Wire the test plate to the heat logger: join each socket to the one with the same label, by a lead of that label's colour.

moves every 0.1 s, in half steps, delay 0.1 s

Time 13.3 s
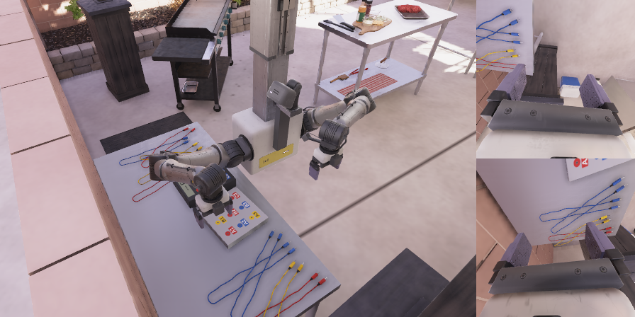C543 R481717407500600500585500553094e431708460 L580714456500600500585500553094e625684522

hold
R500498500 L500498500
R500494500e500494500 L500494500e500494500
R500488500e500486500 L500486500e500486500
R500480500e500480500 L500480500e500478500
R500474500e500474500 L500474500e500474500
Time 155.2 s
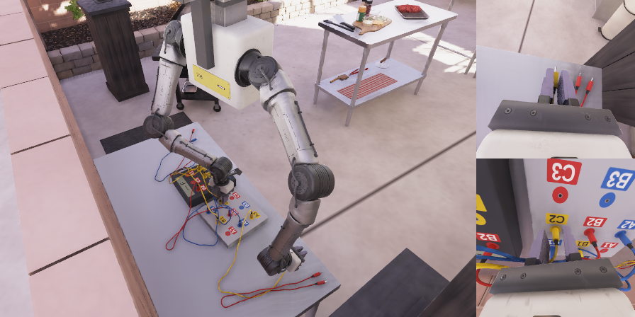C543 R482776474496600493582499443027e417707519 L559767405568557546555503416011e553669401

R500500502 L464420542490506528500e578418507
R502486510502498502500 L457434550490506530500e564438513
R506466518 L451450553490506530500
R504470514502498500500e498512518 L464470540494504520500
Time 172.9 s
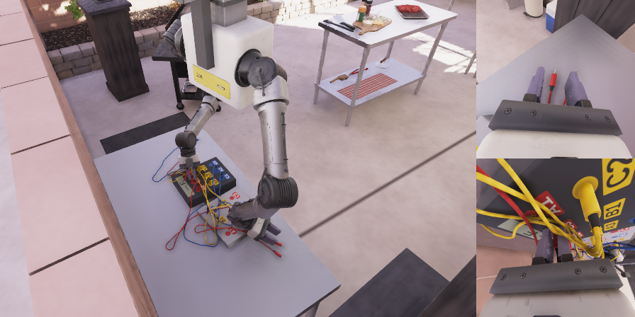C543 R446774505510589455598499520011e473714600 L538778426583546468464500407040e532689409

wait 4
L500502502
hold
L500504504
hold
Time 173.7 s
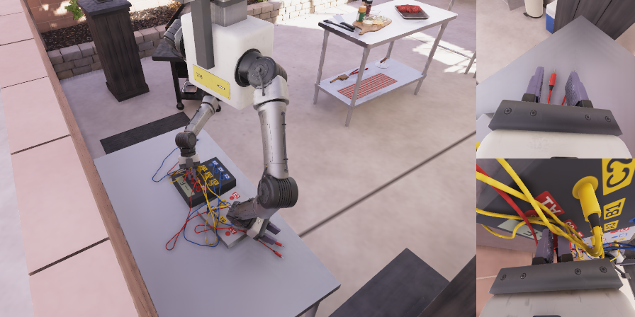C543 R446774505510589455598499520011e473714600 L538778426583545468464500407040e532689410

hold
hold
R500506506504500500511 L504504500500504500482
L506510498500508500500
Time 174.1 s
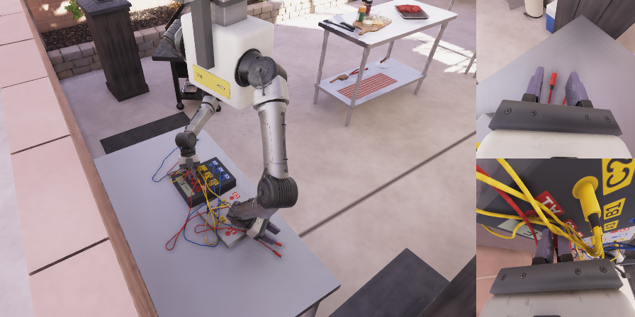C543 R446774505510589455598499520011e473714600 L538778426583545467463499407040e532689410

R500502504510500502500e510500484 L510514496502510500500
R500498504520498504500 L510516496502510500500
R500492502526498506500 L512516494500510500500
R500486500530500506500 L508516496500510500500
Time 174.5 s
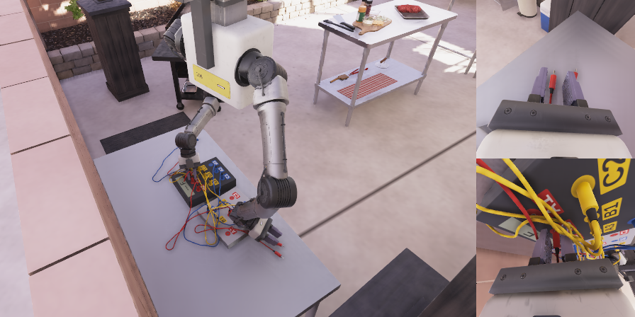C543 R446773506508594466598499520022e475714595 L541782425580546461456500410022e531691411

R502486498530500506500 L506516496
R500486498530500506500 L502518498500502500500
R500486498526500506500 L500516502
R500488498520500504500 L500512502
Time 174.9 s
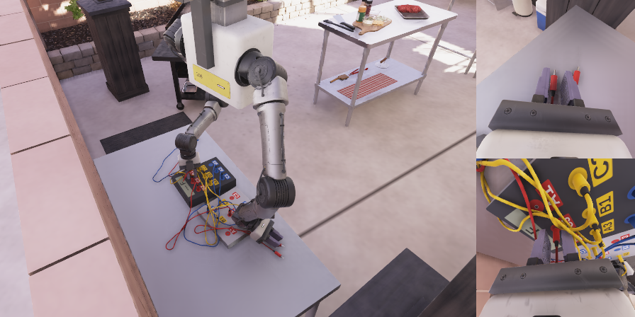C543 R446770505503599485598500520022e476716588 L541785425579546459454500411022e531693413

R500496504512500502500 L502510504
R496500506500500500500 L496502506500500500500
hold
hold
